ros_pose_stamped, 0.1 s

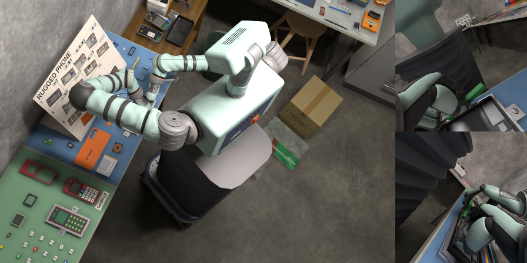R 292 96 822, -12 25 -96, -41 87 28, 0, tips 14 34 89, 17 42 90, 5 37 57. L 254 166 853, -19 26 -95, 87 49 -4, 7, tips 13 -29 104, 18 -48 106, 3 -49 104. Base. Camera -190 596 2297, 16 -37 -92, -66 -73 17
right_pose: {position: {x: 0.2922, y: 0.0957, z: 0.8221}, orientation: {x: 0.216, y: -0.966, z: -0.136, w: 0.032}}
right_gripper: {position: 0.0000}
right_thumb: {thumb_x: 0.0143, thumb_y: 0.0342, thumb_z: 0.0894}
right_index: {index_x: 0.0166, index_y: 0.0417, index_z: 0.0902}
right_middle: {middle_x: 0.0050, middle_y: 0.0371, middle_z: 0.0570}
left_pose: {position: {x: 0.2538, y: 0.1664, z: 0.8526}, orientation: {x: -0.502, y: -0.849, z: -0.065, w: 0.149}}
left_gripper: {position: 0.0074}
left_thumb: {thumb_x: 0.0130, thumb_y: -0.0287, thumb_z: 0.1044}
left_index: {index_x: 0.0180, index_y: -0.0480, index_z: 0.1055}
left_middle: {middle_x: 0.0029, middle_y: -0.0494, middle_z: 0.1041}
base: {forward: 0.0000, left: 0.0000, turn_left: 0.000}

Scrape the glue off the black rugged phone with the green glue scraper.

right_pose: {position: {x: 0.2775, y: 0.1259, z: 0.8189}, orientation: {x: 0.216, y: -0.966, z: -0.135, w: 0.033}}
right_gripper: {position: 0.0004}
right_thumb: {thumb_x: 0.0205, thumb_y: 0.0601, thumb_z: 0.0675}
right_index: {index_x: 0.0228, index_y: 0.0187, index_z: 0.0673}
right_middle: {middle_x: 0.0050, middle_y: 0.0371, middle_z: 0.0555}
left_pose: {position: {x: 0.2397, y: 0.1960, z: 0.8535}, orientation: {x: -0.502, y: -0.849, z: -0.064, w: 0.150}}
left_gripper: {position: 0.0000}
left_thumb: {thumb_x: 0.0185, thumb_y: -0.0554, thumb_z: 0.0923}
left_index: {index_x: 0.0164, index_y: -0.0290, index_z: 0.0965}
left_middle: {middle_x: 0.0034, middle_y: -0.0434, middle_z: 0.1014}
base: {forward: 0.0001, left: 0.0001, turn_left: 0.000}
